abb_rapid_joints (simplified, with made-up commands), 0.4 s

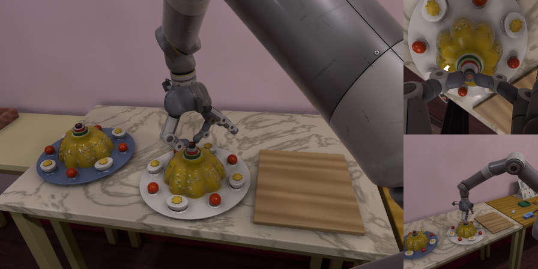R joints -35 44 -31 88 6 65 53, 659 144 126, 1 -2 -100, 30 -95 2, 13, tips 0 -21 158, 30 116 164, 0 15 160, -30 117 163. Torso joints 814. Base. Camera -33 277 592, 82 -19 -53, -27 -96 -7
MoveAbsJ [-35.0,43.7,-30.6,87.6,6.1,64.6,52.7], v10, fine, tool0;
g_MoveTo 12.8;
Set_thumb [0.0,-20.9,157.9];
Set_index [30.3,116.0,164.4];
Set_middle [0.0,15.3,159.6];
Set_ring [-30.3,117.4,163.1];
Set_torso [813.6];
Set_base [0.0,0.0,0.0];

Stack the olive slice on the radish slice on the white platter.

MoveAbsJ [-34.8,44.4,-30.3,87.6,6.7,63.7,52.8], v20, fine, tool0;
g_MoveTo 10.2;
Set_thumb [0.0,-20.0,157.1];
Set_index [30.3,121.3,159.9];
Set_middle [0.0,14.2,159.0];
Set_ring [-30.3,117.3,163.2];
